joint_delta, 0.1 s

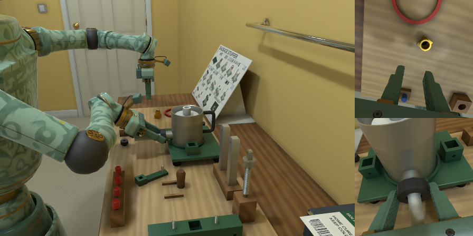R joints 70 13 -91 107 41 -116 -52, 540 2 68, 84 -2 -54, 0 -100 3, 48. L joints 95 55 -86 99 121 -109 -102, 520 300 113, -1 0 -100, -1 -100 0, 30. Torso joints 251. Base. Camera 472 -818 485, 14 91 -39, 99 -15 -1

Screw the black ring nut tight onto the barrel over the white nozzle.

R496573499550393683581496 L501500500500501499500500 B500500500
